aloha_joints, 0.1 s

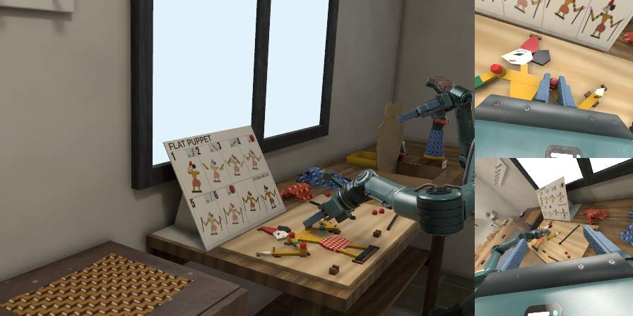R joints 29 63 25 141 -80 73 40, 347 -213 319, 68 67 -28, 56 -73 -40, 110. L joints 78 62 -87 119 -142 58 65, 544 235 43, 75 -9 -66, -12 -99 0, 16. Torso joints 245. Base. Camera 194 1544 514, 39 -89 -22, -91 -41 4
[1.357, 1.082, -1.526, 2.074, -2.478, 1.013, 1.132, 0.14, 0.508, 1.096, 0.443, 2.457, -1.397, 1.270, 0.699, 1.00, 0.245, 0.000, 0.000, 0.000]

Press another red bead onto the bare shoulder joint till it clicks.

[1.360, 1.081, -1.523, 2.075, -2.469, 1.021, 1.127, 0.00, 0.511, 1.099, 0.440, 2.456, -1.395, 1.269, 0.700, 1.00, 0.245, 0.000, 0.000, 0.000]
